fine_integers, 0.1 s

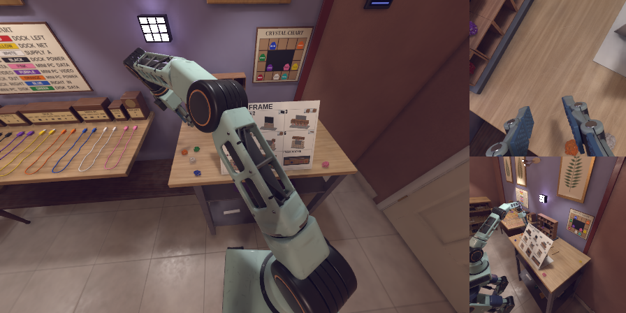R 598 371 160, 30 -24 -92, -63 -77 -1, 41. Base. Camera -1 138 586, 67 2 -74, 3 -100 0
59754,37058,15971,27925,-10005,5648,4101,0,0,0

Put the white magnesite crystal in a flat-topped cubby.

56291,37057,14440,26422,-13426,4429,4102,16,7,0
